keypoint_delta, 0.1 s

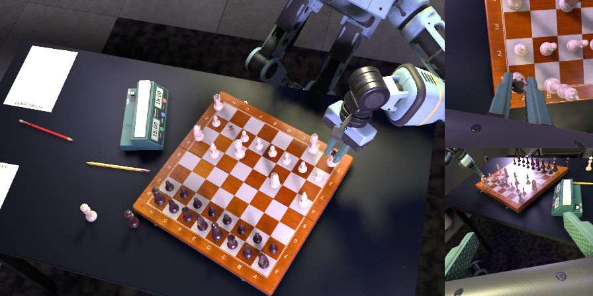R -227 968 1119, 28 39 -88, -95 -1 -31, 110. L 165 1149 594, -28 93 -24, -63 1 77, 17. Base. Camera 1232, -7 88 47, 100 8 0

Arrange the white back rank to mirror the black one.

R500500500 L497463501509500490486500516 B500500500
